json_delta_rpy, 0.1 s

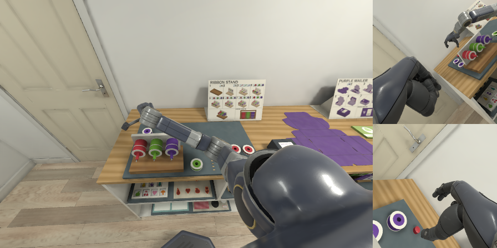R 675 -146 194, 42 -16 -89, 90 1 43, 75, tips 15 2 125, 24 92 126, 6 92 125, -10 40 66, -21 39 59. L 438 344 348, 24 -35 -91, -52 74 -42, 0, tips 21 -44 80, 18 -47 124, 6 -44 74, -10 -40 66, -22 -39 60. Base. Head -33 42. Camera 104 -44 633, 62 -40 -67, -54 -84 0

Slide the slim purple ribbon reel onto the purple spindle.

{"right": {"position": {"x": 10.3, "y": 1.0, "z": -13.4}, "rotation": {"roll": 1.2, "pitch": 3.6, "yaw": 0.0}}}
